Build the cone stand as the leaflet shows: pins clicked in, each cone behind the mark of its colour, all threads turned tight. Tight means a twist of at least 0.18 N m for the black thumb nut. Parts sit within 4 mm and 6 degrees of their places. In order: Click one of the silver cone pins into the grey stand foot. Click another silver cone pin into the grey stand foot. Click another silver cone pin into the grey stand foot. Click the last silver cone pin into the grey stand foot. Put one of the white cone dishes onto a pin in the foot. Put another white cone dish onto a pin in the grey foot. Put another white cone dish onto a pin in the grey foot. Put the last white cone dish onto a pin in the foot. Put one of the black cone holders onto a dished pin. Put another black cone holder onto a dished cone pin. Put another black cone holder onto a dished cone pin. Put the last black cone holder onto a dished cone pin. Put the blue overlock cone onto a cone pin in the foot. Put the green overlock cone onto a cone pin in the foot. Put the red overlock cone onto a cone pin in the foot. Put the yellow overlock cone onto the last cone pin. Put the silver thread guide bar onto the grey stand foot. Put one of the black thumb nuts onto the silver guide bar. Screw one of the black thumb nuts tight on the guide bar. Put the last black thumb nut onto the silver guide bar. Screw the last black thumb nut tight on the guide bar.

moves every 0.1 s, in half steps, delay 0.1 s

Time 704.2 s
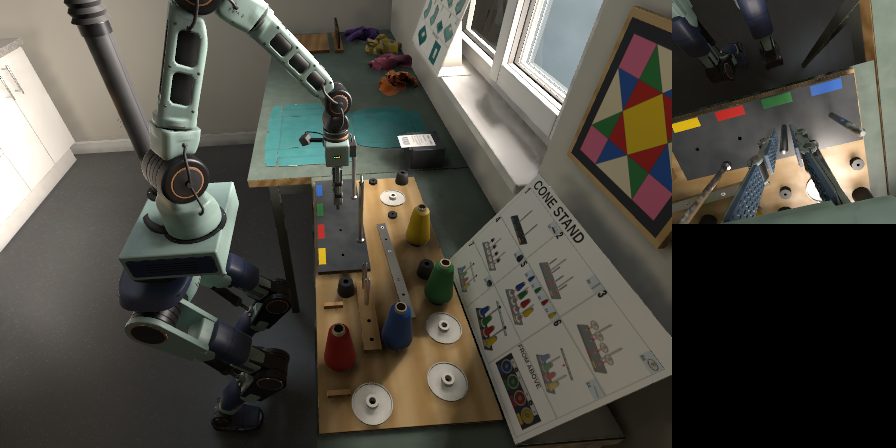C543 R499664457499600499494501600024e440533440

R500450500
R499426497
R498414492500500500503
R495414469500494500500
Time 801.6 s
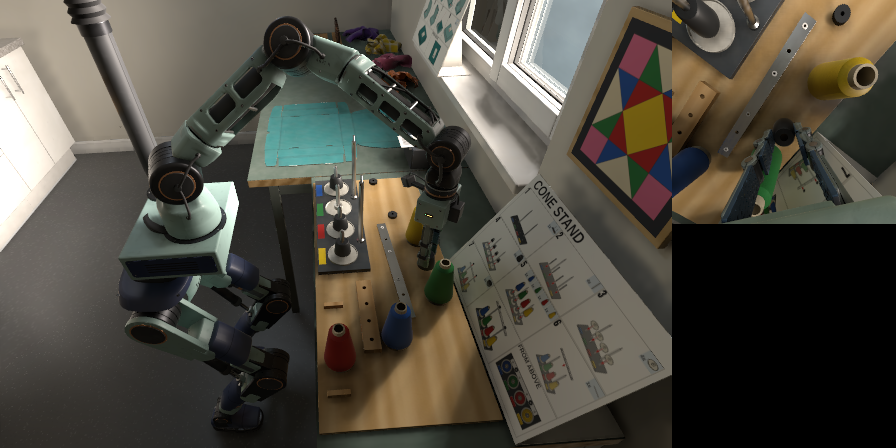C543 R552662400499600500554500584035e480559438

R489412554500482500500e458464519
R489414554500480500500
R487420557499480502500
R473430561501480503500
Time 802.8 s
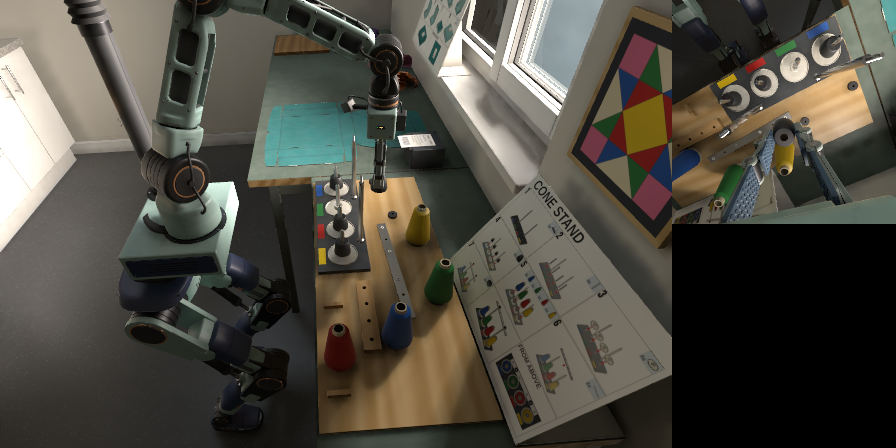C543 R523635440500600500513500599035e441534443

R423520554500484500500
R434518547499486502500
R446516540501488503500
R458512531502490501500
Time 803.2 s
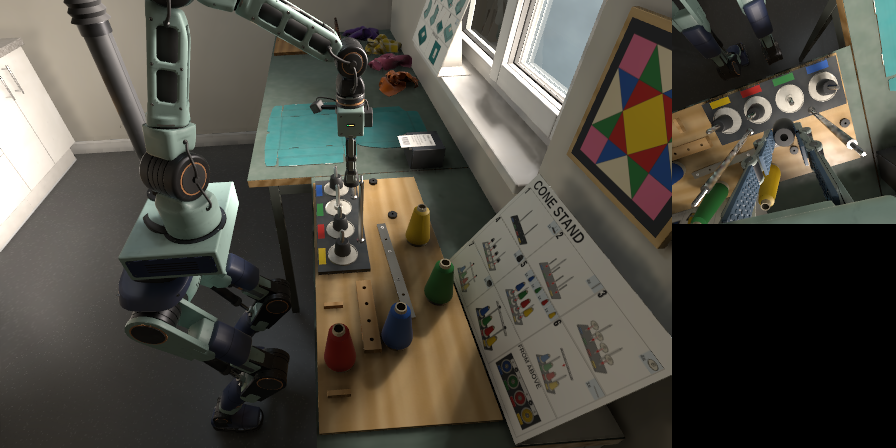C543 R507640452500600500500500600035e430530438

R468508523500492500500
R480504514
R490502508502498501500
hold
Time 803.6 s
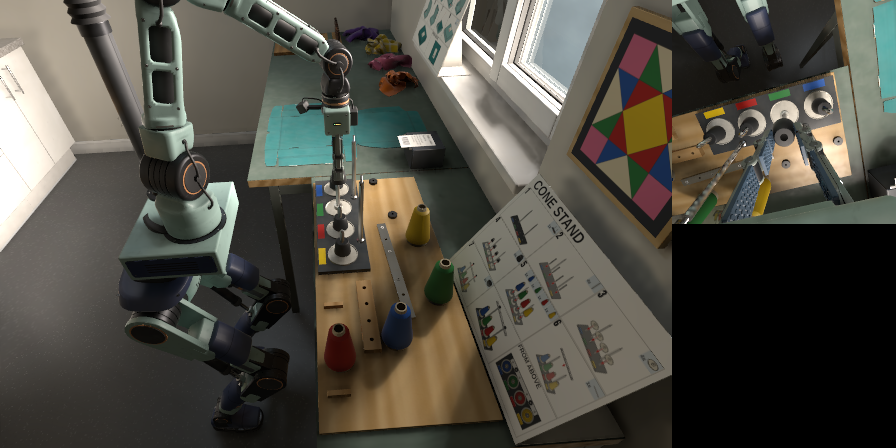C543 R500642457500600500495500600035e427528436

hold
hold
hold
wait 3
R498512499497500501500
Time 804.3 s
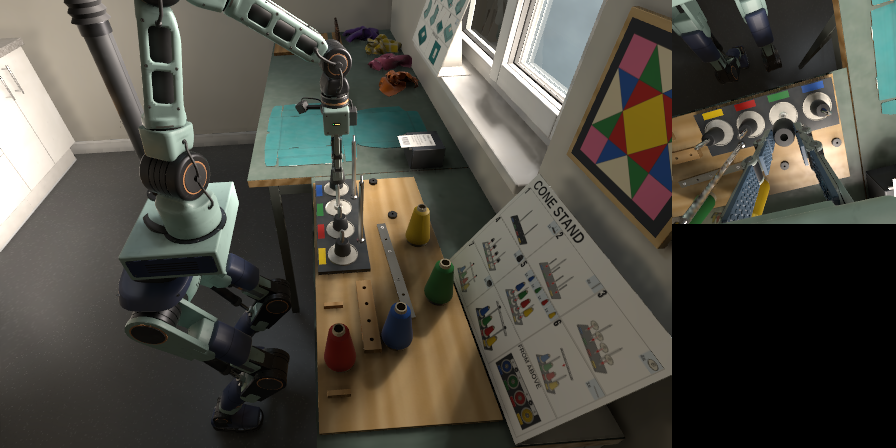C543 R500642457499600501494499600035e427528435

R498524499
R498528499498500499500
R498526499
R500536500
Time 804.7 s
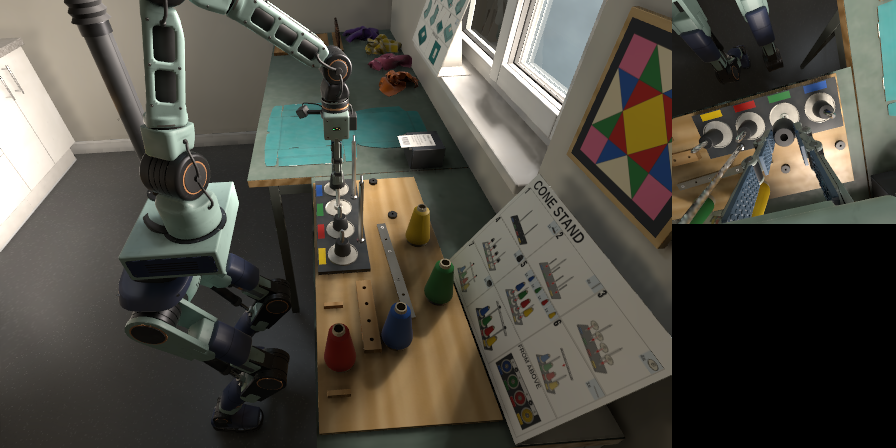C543 R499646457499600499494501600035e428529438

R500548500
R500554500
R500550500
R500542500
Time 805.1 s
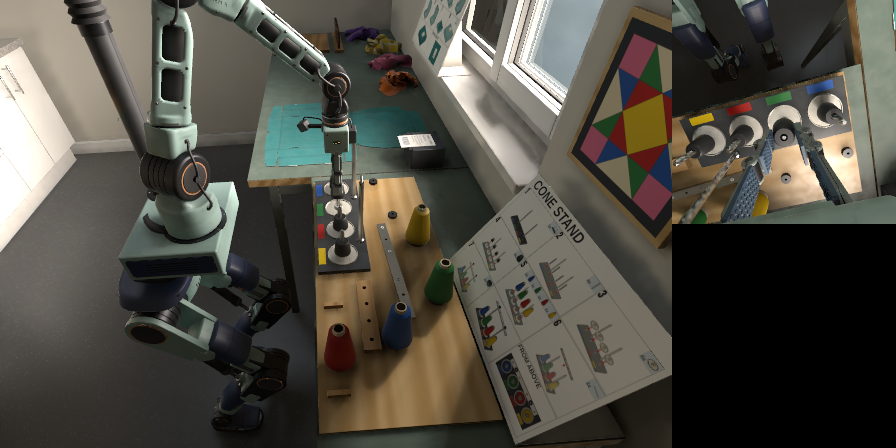C543 R499656457499600499494501600035e432531443

R498530499500500500500
R500520500
R500512500
R500506500
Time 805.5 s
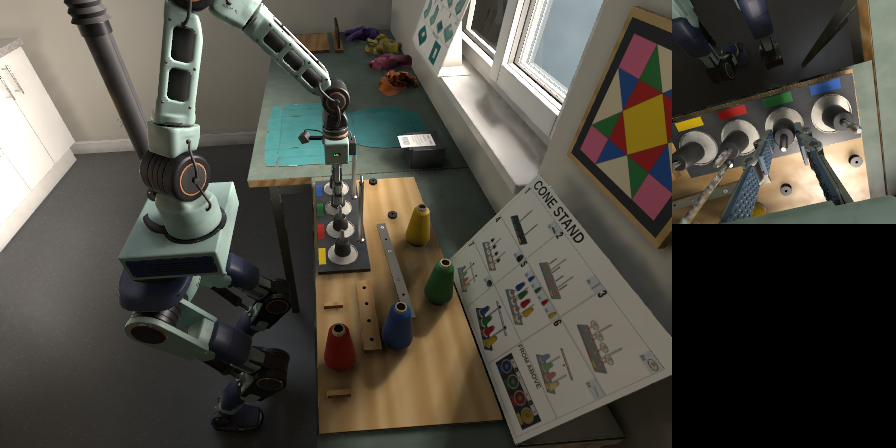C543 R499663457499600499494501600035e436534447

hold
hold
R500500500
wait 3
R500500500500500500516
R500502500
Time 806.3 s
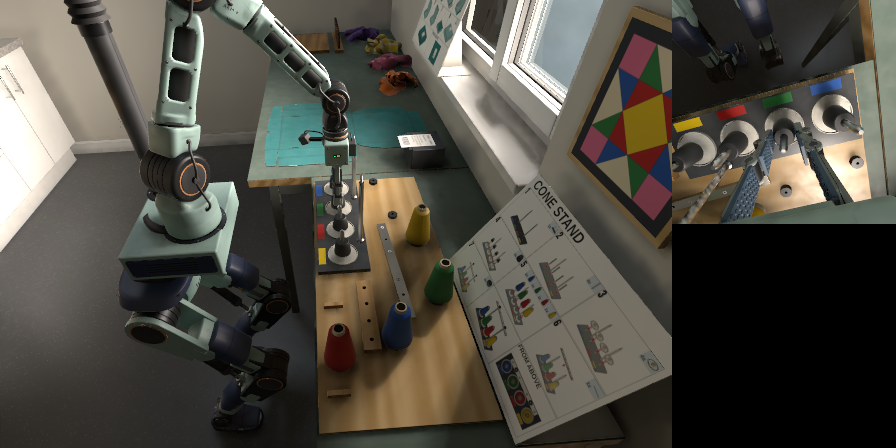C543 R499663457499600499494501600035e436534448

hold
hold
hold
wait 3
R500476500
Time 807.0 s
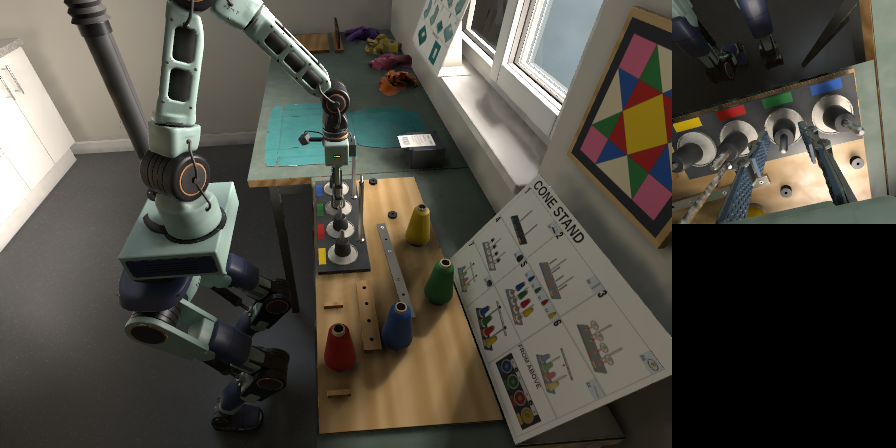C543 R499664457499600499494501600051e436534448

R499450497500500500513
R499428486
R503420467
R505438438
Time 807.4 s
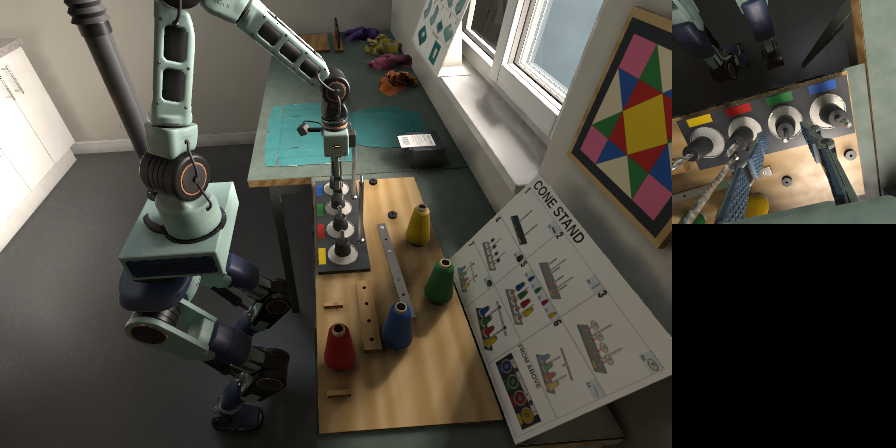C543 R499654456500600499494501600064e431531441

R507466411
R508484397
R507492392
R507496392
